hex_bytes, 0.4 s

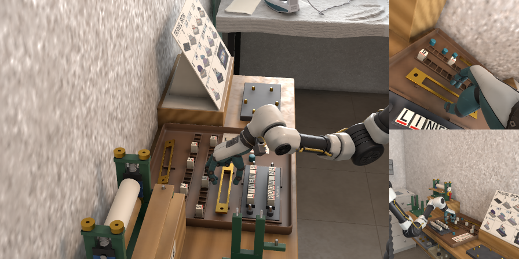R 80 971 1258, -3 100 0, -99 -3 14, 43, tips 15 18 125, 24 75 126, 6 75 125, -10 40 66, -21 39 59. Base. Camera 1874, 0 54 84, 100 1 0

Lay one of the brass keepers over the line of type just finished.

8107F78AC800800800AC38018468008007B68008007C17FF800800800800800800800800800
